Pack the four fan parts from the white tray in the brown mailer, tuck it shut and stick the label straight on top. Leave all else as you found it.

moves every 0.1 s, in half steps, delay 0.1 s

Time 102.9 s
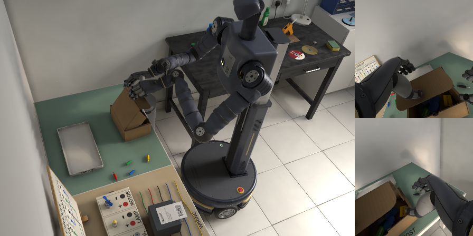C545 R460809603471563428406496534059t515509624i521584626m504584625r487585622l473586609e546798692 L471789571446584499577550540060t514491624i521416625m504416625r488415622l473413609e552789514

R478502507513464497500
R478502499513466497500 Lt500501500
R480504491513466497500 L498500500
R479506487513466497500
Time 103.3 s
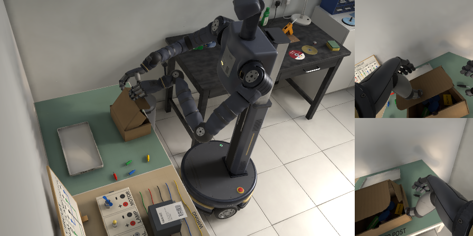C545 R456809604491570429400497509060t515509624i521584626m504584625r487585622l472587609e535785699 L471789571446584499577550540060t514491624i521416625m504416625r488415622l473413609e552789514

R479506487513466497500e445450499
R479506485513466497500 L500500500
R478508482513466497500 Lt501500500
R479510476513466497500
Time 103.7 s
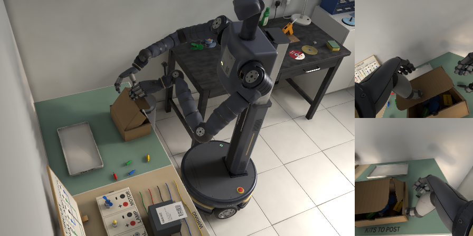C545 R452811602510576436401499483060t515509624i521584626m504584625r487585622l472587609e524777696 L471789571446584499577550540061t514492624i521416625m504416625r488415622l473413609e552789514

R480510471511466498500
R481512467511470498500 Lt501499500
R487512470509476498500
R493508478506484499500
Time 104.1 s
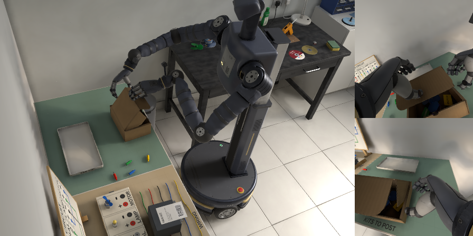C545 R449814596525581447408503461060t515509624i521584626m504584625r487585622l472587609e516775686 L471789571446584499577550540060t515491624i521416625m504416625r488415622l473413609e552789514

R497504489
R499500498502498500500
hold
hold
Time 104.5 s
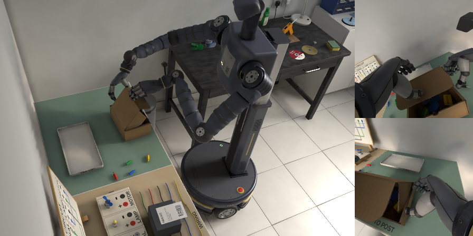C545 R448814594528582450410504456060t515509624i521584626m504584625r487585622l472587609e514774684 L471789571446584499577550540060t515491624i521416625m504416625r488415622l473413609e552789514

R500502498
R504510493
R505516487
R503518488
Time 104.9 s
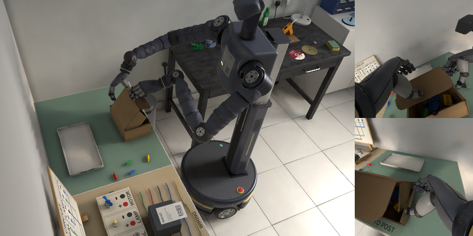C545 R449816592528582450410504456060t515509624i521584626m504584625r487585622l472587609e514775683 L471789571446584499577550540060t515491624i521416625m504416625r488415622l473413609e552789514

R501516494
R502514499
R502512499i500501500 Lt499500500
R502514499i499501500
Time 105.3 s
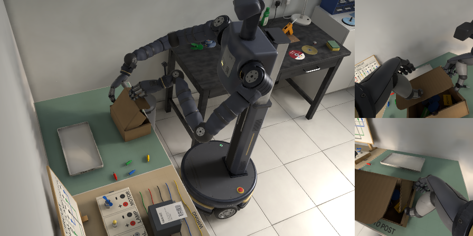C545 R449818592528582450410504456060t516509624i522584625m504584625r487585622l472587609e515776682 L471789571446584499577550540059t515490624i521416625m504416625r488415622l473413609e552789514

R502516499
Rt499500500
hold
Ri498502500
Lt499501500
Rt498501500
L498510500
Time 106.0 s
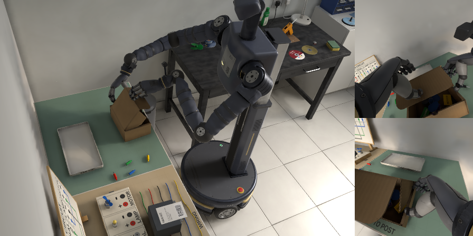C545 R449818592528582450410503456060t516509624i521584625m504584625r487585622l472587609e515776682 L471789571446584499577550540059t515490624i521416625m504416625r488415622l473413609e552789514

R502518499 L499522498500500498500
L497534497501500496500t500502500
Ri498503500 L493540496503500495500t500497500i500504500m500504500r500504500l500505500
L489540493503500495500t500495500i500505500m500505500r500505500l500506500e507504496
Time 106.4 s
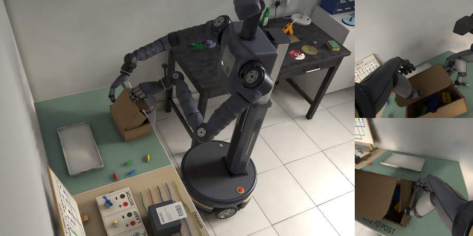C545 R449818592528582450410503456060t515509624i521584625m504584625r487585622l472587609e515776682 L471794571447585499577549541059t515490624i521416625m504416625r488415622l473414609e554791514

R502520499t498501500 L486534490503500495500i500505500m500505500r500505500e503500495
L487528493503500495500i500501500m500501500r500501500l500503500e502500499
L489528495503500495500t500489499i500503499m500501499r500501500
L491526496501500496500t501483498i500507499m500503499r500502500
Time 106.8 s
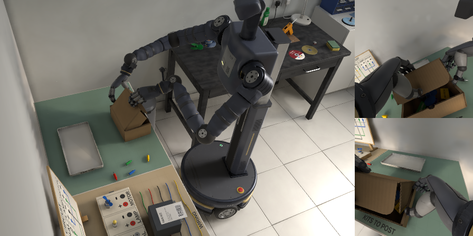C545 R449818592528582449410503456060t515509624i521584625m504584625r487585622l472587609e515776682 L470800570450587501579545542054t515488624i521420625m504419625r488419622l473420609e555791513

L495528497501500496500t501484498
L498536500500500498500t500492499m500506500r500503500l499503500
Rt497500501i499503500 L502542500500500500500t499498500i500503500m500503500r500501500
L503544503500498502500t500501500i500501500m500500501r500499500l500501500
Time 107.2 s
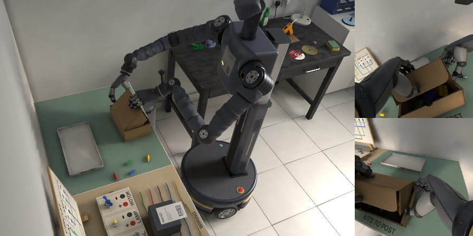C545 R449818592528582449410503456060t515510624i521584625m504584625r487585622l472587609e515776682 L470805570451587502580544542042t516480624i521423625m504422625r488421622l472422609e557793514

L503542503498498501500t500501500i500498500m500498500r500498500l501497500
Rt497500500 L503536503t500501500i500496500m500496500r500497500l501495500
Rt498498500i499501500 L500526500500500500500e507502496
Rt499503499i500498500m500499500 L499518498
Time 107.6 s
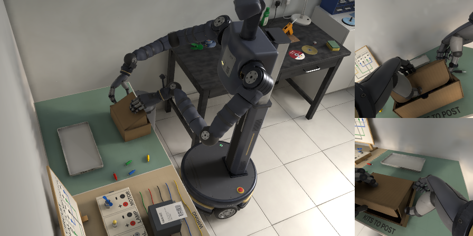C545 R449817592528582450410504456060t516510625i521585625m504584625r487585622l472587609e515776682 L471812571450586500579545542052t515485624i521420625m504417625r488417622l473419609e560796514

Ri500497500
Rt499504500i500497500 Lt500496500
Lm500501500
Rt499503500i499498500 Lt500500499i500495500m500497500r500496500l500495500
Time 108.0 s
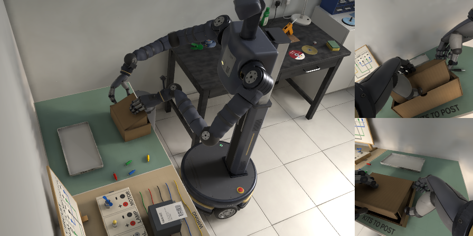C545 R449818592528582449410503456059t517510625i522584625m504583625r487585622l472587609e515776682 L471813571449586500578546542053t516486624i521419625m504416625r488417622l473418609e560795514

Rt499502500 L496504501501500496500t500507500i500490500m499492500r500491500l500492500
Rt498501500i499499500m500501500 L495502505501500494500t499508500m499491500r499491500
L494496509502498492500t499508500i500497500r500496500l500498500
L497494512502498490500m500501501r500502500l499499500
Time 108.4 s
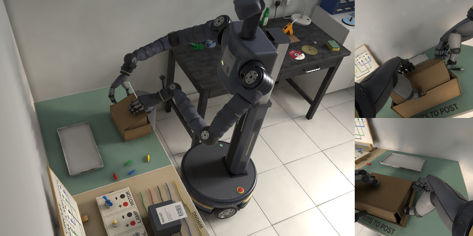C545 R448818592528582449410503456059t517509625i522584625m504584625r487585622l472587609e515776682 L471813572453588501580543543070t515494624i521410625m504407625r487408622l473410609e558795516

R504514501t499501500 L501498513500498492500t500501500m500504500
R501508504i499500500 L503506511499500494500i500501500r500503500
R494490515 L506520510498500500500m500502500
R488468526502500499500t499502500i499497500m500497500r500492500l500492500 L512532509497500503500t500499500
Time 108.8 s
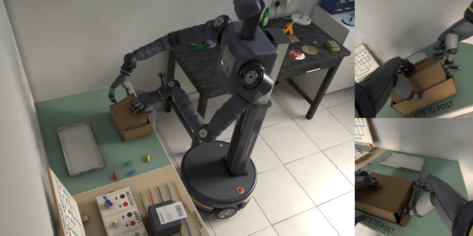C545 R448817593528582450410504456059t516510625i521584625m504584625r487585622l472587609e515776683 L472814574456590500581540543070t515495624i521411625m504409625r488410622l472409609e558796518

R481440535t499505500i500496500 L512540509497500503500
R480428538500500498500m500497500 L509538506499500504500m501504500
R485444529t500504500i500495500m500495500r500496500l500497500 L505528505499500504500r500502500
R493476513t500504500i500495500 L503516503m501505500
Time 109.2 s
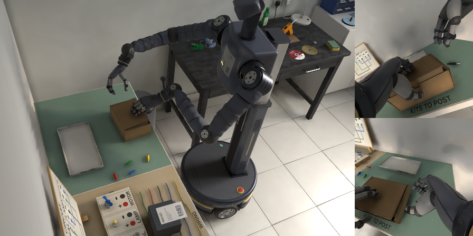C545 R444805600529582450410505456050t515515625i521579625m504580625r487576622l472578609e513770687 L474820575453588498579544543070t515495624i521411625m504409625r488411622l472409609e561798519

Rt500504500i500495500m500495500 Lm500506500
Rt500502500i500499500m500499500
R500500500t500506499i500497500m500498500 L500500500500500500500m500506500
Rt500506499i500497500 Lm500507500
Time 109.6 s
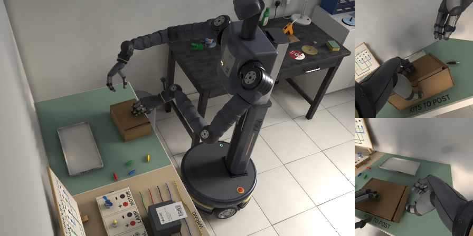C545 R444804601529582450410505456041t515519624i521575625m504576625r487575622l472577609e513770687 L473820575452588498579544542069t515495624i521411625m504410625r488412622l472409609e561798519

Ri500497500m500498500
Rt500503500i500498500m500498500 Lr500499500
Rt500503500 Lm500505500
R498494501t500496501i500502500m500501500 L502506500
R494476509 L501514502
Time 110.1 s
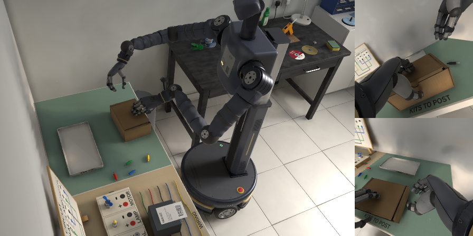C545 R444804601529582450410505456034t515524624i521572625m504573625r487575622l472577609e513770687 L473820575452588497579545542068t515495624i521411625m504412625r488411622l472409609e561798519

R490464514500500502500 L503520503502500499500
R493474511i500501500
hold
hold
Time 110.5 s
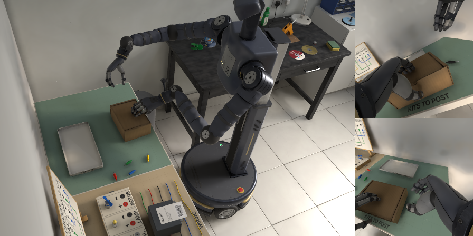C545 R443799603528582450410504456040t515520625i521574625m504575625r487575622l472577609e513768688 L474822576452588498579544543068t515495624i521411625m504411625r488411622l472409609e561799520

L500506500
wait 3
R499502498
hold
Lm499506500
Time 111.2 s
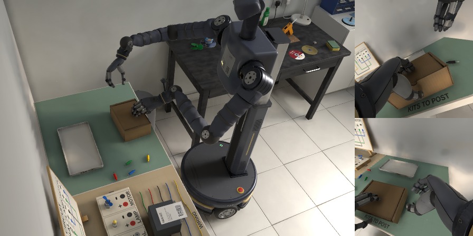C545 R443799602528582450410504456040t515520625i521574625m504575625r487575622l472577609e513768688 L474822576452588498579545543068t515495624i521411625m504411625r488411622l472409609e561799520

hold
L500500500
R500500500 L500486500m500506500
L500466500
L500444500m500499500
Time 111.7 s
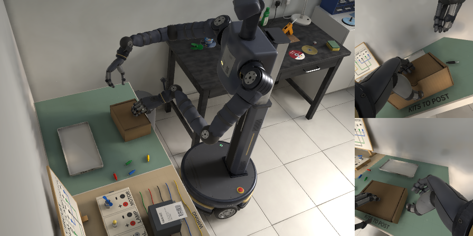C545 R443799602528582450410505456040t515520625i521574625m504575625r487575622l472577609e513768688 L474819576452588498579544543066t515495624i521411625m504417625r488411622l472409609e561798520

L500436500m500496500e479482495
L500444500m500495500
L500458498
L502480500
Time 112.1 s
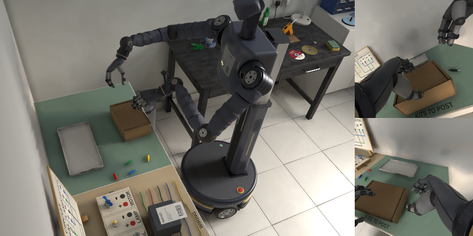C545 R443799602528582450410504456040t515520625i521574625m504575625r487575622l472577609e513768688 L474807576453588498579543543068t515495624i521411625m504412625r488411622l472409609e557795519

hold
L500500500
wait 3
Lt500501500i500499501
Lt500505500i501494501m501496500r500511498l501503501
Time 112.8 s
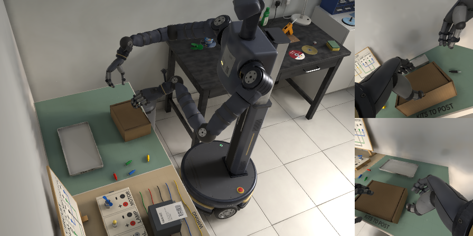C545 R443799602528582450410505456040t515520625i521574625m504575625r487575622l472577609e513768688 L474807576452588498579544543068t515495624i521411625m504412625r488411622l472409609e557795519

Lt500512500i502488500m501490500r501532487l503525501
Lt500515499i502487499m502485500r502545463l507548485
Lt500512499i501493500m502487500r502533451l506545460
Li501495499r501514466l501522453
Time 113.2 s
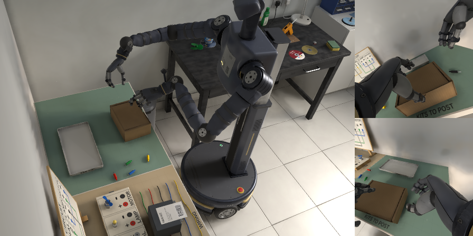C545 R443799602528582450410504456040t515520625i521574625m504575625r487575622l472577609e513768688 L474807576452588498579544543096t515511623i523396625m506397626r489458584l478459591e557795519

Lr501502487l500502469
Lr500500498l499497490
Rt500503500i500499500m500498500r500498500l500497500 Lt500495502i500502501m500501500r500500495l501499497
R499500496497498503500t500504500i500495500m500495500r500495500l500495500 L499498487502504499500t500486502i500511501m500510500
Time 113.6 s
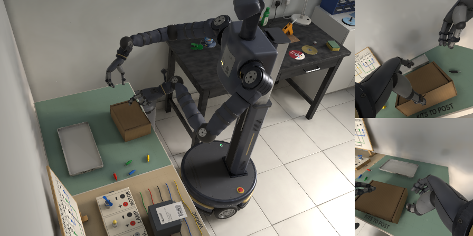C545 R443799602528582450410504456039t515520625i521574625m504574625r487574622l472576609e513768688 L474807576452588498579544543096t515511623i524395625m506394625r490460569l478461561e557795519

R498502491494498509500 L499494471504506499500t500485501i500511501m500512500
R496504481488496516500t500505499i500498500m500499500 L497492444507510498500i500511500m500511500
R496506472485490521500t500501500i500499500m499499500 L497490419511514497500i500510500m500512500e534480412
R494506466481488526500 L496490398513518497500i500511500m500512500e545468392
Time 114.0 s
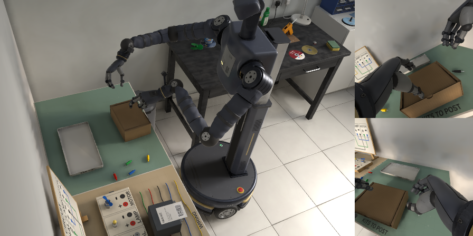C545 R442800599522581445412492452030t515525624i521570625m504571625r487570622l472572609e514771687 L473805565454589506583540539070t515495626i524411626m506410626r490460566l479461560e561793507

R493508463478488530500m500499500 L496488390513520499500t500498498i500510500m500512500e556458390
R493510463476488531500 L500490389512520501500t500491500i500511500m500512500e566454397
R492510465476490529500 L506492390509518504500t500489500i500511500m500512500e575450405
R493510469479490528500 L512498392508516508500t500489500i500505500m500506500e581450415
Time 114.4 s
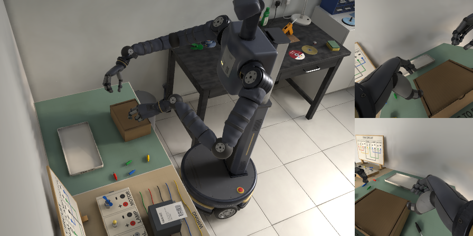C545 R440801590511574434421465449030t515524625i521569625m504570625r487570622l472572609e517780682 L473803542456588520588538530047t515488625i524425626m506426626r490460566l479461560e575784485

R495508472482490524500 L516502391506516510500t500490500i500506500m500505500
R496506481487494518500 L522506392503516511500t500500499i500503500m500502500
R497502489494496509500 L524502393503516513500t500496499i500506499m500505499r500499498l500500499
L533504399501512513500t500496500i500501500m500501500r500499500l500500499
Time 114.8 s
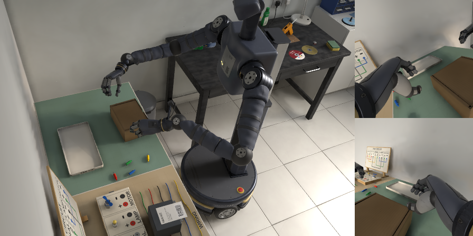C545 R438803586505568427430451449030t515524625i521569625m504570625r487570622l472572609e519786675 L477804519452583528587544521035t515481624i524431626m506431625r490460566l479461560e592772471

R500500500500500502500 L542502403499508512500t500496500l500501500
L549502407497508512500t500500501i500499500m500499500l500500501
L554502406495506511500t500498500
L556504407495504511500
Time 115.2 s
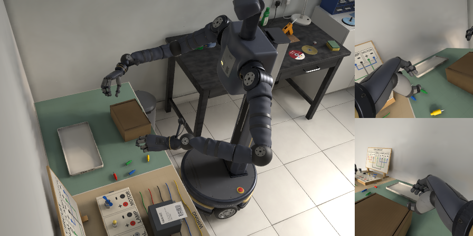C545 R438803586504568427430450449030t515524625i521569625m504570625r487570622l472572609e519786675 L487804499446579529584552515032t515478625i524431625m506431625r490459566l478461560e608762465

L555504409495504511500
L555504409495504511500
L556504407495504511500
L559508411494502509500
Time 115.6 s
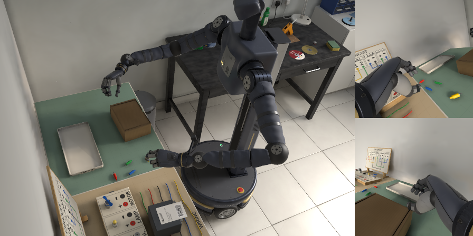C545 R438803586505568427430450449030t515524625i521569625m504570625r487570622l472572609e519786675 L499804479441575528580559511030t515476624i524431625m506431625r490459566l478461560e621759465

L562512416492496508500
L568520426490486508500
L574528434486478505500
L579532437485474504500
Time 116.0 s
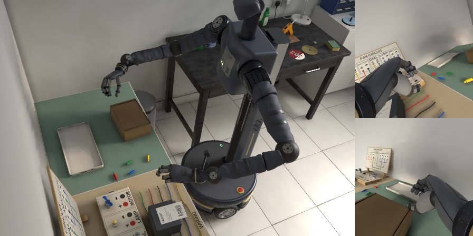C545 R438803586505568427430450449030t515524625i521569625m504570625r487570622l472572609e519786675 L512808462435574517576564513030t515476624i524431625m506431625r490459566l478461560e634761470

L581534439483472504500
L581536439483470502500
L580534441483470502500
L578534443483470504500e546560575
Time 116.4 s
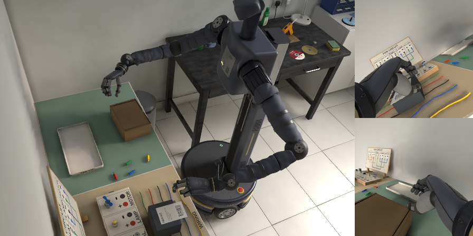C545 R438802586505568427430450449030t515524625i521569625m504570625r487570622l472572609e519786675 L530815448432573494571568520030t515476624i524431625m506431625r490459566l478461560e648771483

L573534446485472504500e533560574
L558528457489478503500e519546556
L538518470491484502500e511530538
L521510482e505516520
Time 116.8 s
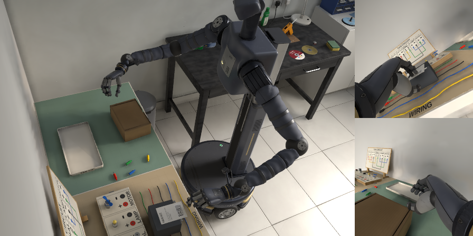C545 R438803586505568427430450449030t515524625i521569625m504570625r487570622l472572609e519786675 L542821438433570476565572525030t515476624i524431625m506431625r490459566l478461560e654781495

hold
hold
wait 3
R500498500 L498498501
hold
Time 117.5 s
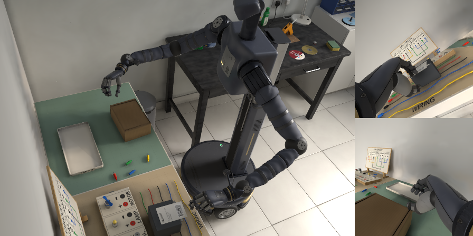C545 R438803586504568427430450449030t515524625i521569625m504570625r487570622l472572609e519786675 L543821437433570475565572525030t515476624i524431625m506431625r490459566l478461560e654781496

hold
hold
L487500493
L472500487500502500500t500496500i500504500m500504500
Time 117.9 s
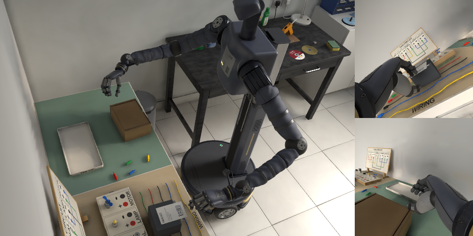C545 R438802586504568427430450449030t515524625i521569625m504570625r487570622l472572609e519786675 L542821437433570475565572525030t515476624i524431625m506431625r490459566l478461560e653782495

L465500485t500497500i500502500m500501500r500500499l501500499
L463500485t500491498i500504499m500504499r500500497l501500498
L465498485t500499500i500501500m500501500r500501500l501500500
L468498488t500493498i500504499m500504499r500500499l500500499
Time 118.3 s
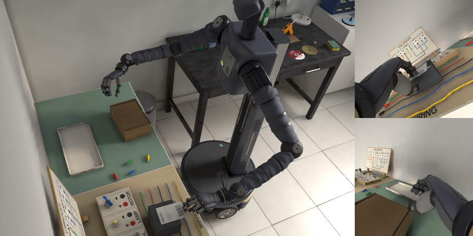C545 R438802586504568427430450449030t515524625i521569625m504570625r487570622l472572609e519786675 L534821433433570476565572524020t515470623i524435625m506435625r490460565l479461559e646782490

L478500490t500502501i500500501m500500501r500500501l500500501
L483500494t500497500i500502500m500502500r500500499l499500500
Lt500504501i500498500m500499500r500500501l500500501
L498500500i500499500m500499500
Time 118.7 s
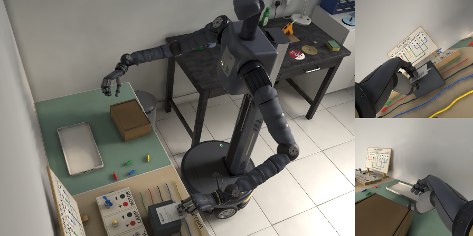C545 R438802586504568427430450449030t515524625i521569625m504570625r487570622l472572609e519786675 L530821432433570476565572524017t515469624i524436625m506436625r490460565l478461559e643783488

hold
Lt500496500i500504500m500504500
Lt500496500
Lt500496500i500505500m500505500
